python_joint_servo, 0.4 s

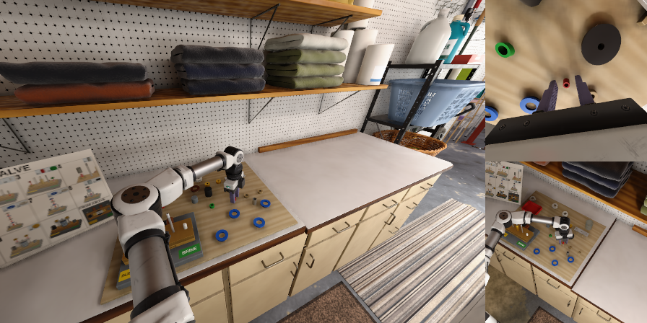R joints -19 100 97 82 79 85 73, 788 -221 26, 0 0 -100, 71 -70 0, 34. Torso joints 675. Base. Camera 253 -35 556, 79 -33 -51, -39 -92 0
arm.servo_j([-0.326, 1.737, 1.691, 1.425, 1.385, 1.475, 1.270])
arm.gripper.move(0.034)
torso.move(0.675)
base.move(0.000, 0.000, 0.000)

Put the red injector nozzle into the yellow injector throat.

arm.gripper.move(0.000)
